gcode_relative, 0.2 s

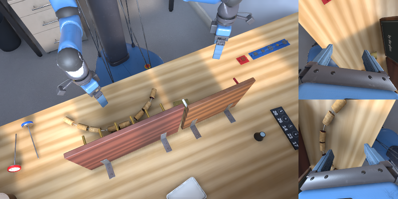R 432 -303 102, 11 6 -99, -97 -21 -12, 91. L 551 222 151, 14 -9 -99, 66 -73 16, 89. Base. Camera 880 -308 811, -39 22 -89, 55 83 -4

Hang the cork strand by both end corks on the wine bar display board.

T1 G91 G1 X-2.5 Y-11.3 Z-0.4 A3.9 B0.9 C-16.7 S86.0
T2 G91 G1 X-3.6 Y-20.2 Z-1.0 A-4.1 B0.6 C17.1 S89.0
